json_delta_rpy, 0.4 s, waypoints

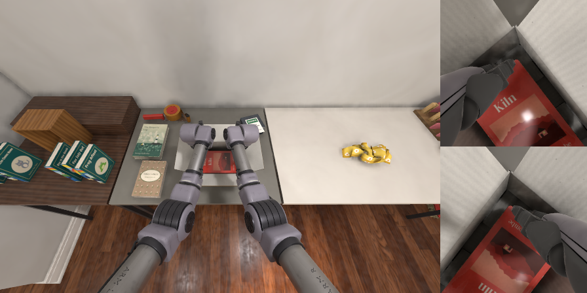R 628 -21 116, 0 79 -62, 1 -62 -79, 29, tips 56 104 75, 30 144 96, 5 152 103, -20 145 97, -44 121 88. L 629 28 117, 0 -78 -63, -1 -63 78, 29, tips 56 -104 74, 30 -144 96, 5 -152 103, -20 -145 97, -44 -123 85. Base. Head 0 58. Camera 229 0 837, 53 0 -85, 0 -100 0

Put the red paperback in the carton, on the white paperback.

{"right": {"position": {"x": -0.4, "y": -8.3, "z": 1.6}, "rotation": {"roll": 2.0, "pitch": 0.0, "yaw": 0.0}, "grip": 0.23, "index": {"index_x": -1.3, "index_y": -8.1, "index_z": 8.1}, "middle": {"middle_x": 0.0, "middle_y": -7.5, "middle_z": 7.9}, "ring": {"ring_x": 1.1, "ring_y": -5.7, "ring_z": 6.3}, "little": {"little_x": -0.7, "little_y": 1.7, "little_z": -2.5}}, "left": {"position": {"x": -1.1, "y": 8.2, "z": 1.2}, "rotation": {"roll": -2.4, "pitch": 0.1, "yaw": -0.1}, "grip": 0.22, "index": {"index_x": -1.2, "index_y": 9.9, "index_z": 9.3}, "middle": {"middle_x": 0.0, "middle_y": 6.9, "middle_z": 7.9}, "ring": {"ring_x": 1.1, "ring_y": 4.2, "ring_z": 4.6}, "little": {"little_x": 0.2, "little_y": -1.0, "little_z": -0.7}}, "base": {"forward": 0.2, "left": -0.2, "turn_left": 0.0}, "head": {"pan": 0.2, "tilt": 0.0}}
